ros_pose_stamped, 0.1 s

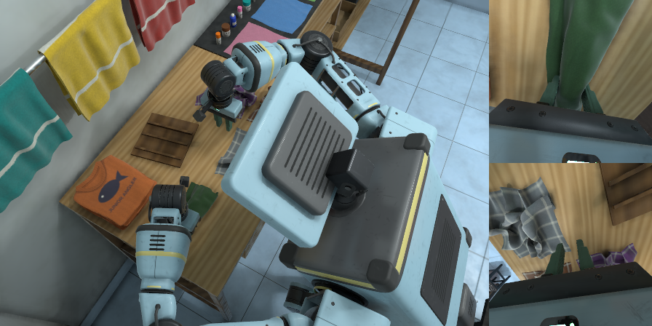R 551 -179 885, -1 -1 -100, 100 -7 -1, 24. L 530 144 814, 1 -1 -100, -100 2 -1, 40. Base. Camera 217 372 1811, 21 -43 -88, -91 -41 -2
right_pose: {position: {x: 0.5515, y: -0.1786, z: 0.8853}, orientation: {x: -0.733, y: -0.681, z: 0.004, w: 0.000}}
right_gripper: {position: 0.0244}
left_pose: {position: {x: 0.5297, y: 0.1436, z: 0.8137}, orientation: {x: -0.701, y: 0.713, z: -0.005, w: 0.001}}
left_gripper: {position: 0.0404}
base: {forward: 0.0000, left: 0.0000, turn_left: 0.000}

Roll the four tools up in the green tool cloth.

right_pose: {position: {x: 0.5514, y: -0.1787, z: 0.8856}, orientation: {x: -0.733, y: -0.681, z: 0.004, w: 0.000}}
left_pose: {position: {x: 0.5296, y: 0.1436, z: 0.8157}, orientation: {x: -0.701, y: 0.713, z: -0.005, w: 0.001}}
left_gripper: {position: 0.0383}
base: {forward: -0.0001, left: 0.0000, turn_left: 0.000}
